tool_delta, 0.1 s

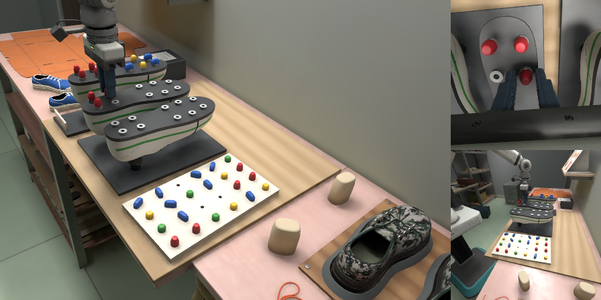R -245 394 752, 0 100 -1, -64 1 77, 24. Camera 558, 5 59 81, 100 -9 0

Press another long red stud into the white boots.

R499499484500500500500
